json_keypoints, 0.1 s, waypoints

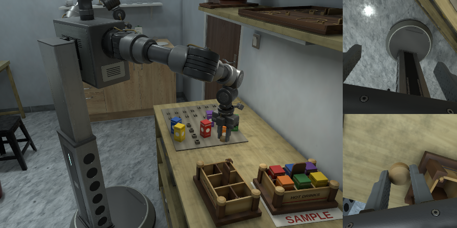R 306 -607 153, 0 1 -100, 1 -100 -1, 30. L 338 190 416, 0 0 -100, 0 -100 0, 110. Base. Camera -519 -1152 770, 61 65 -46, 72 -69 -2
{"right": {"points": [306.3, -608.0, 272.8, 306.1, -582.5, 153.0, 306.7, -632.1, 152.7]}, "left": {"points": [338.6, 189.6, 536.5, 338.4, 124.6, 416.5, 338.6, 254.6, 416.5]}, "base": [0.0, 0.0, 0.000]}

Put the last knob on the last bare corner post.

{"right": {"points": [258.4, -674.3, 264.0, 255.4, -664.8, 144.0, 260.6, -684.5, 144.1]}, "left": {"points": [338.4, 190.1, 536.4, 337.5, 125.1, 416.4, 339.4, 255.1, 416.4]}}
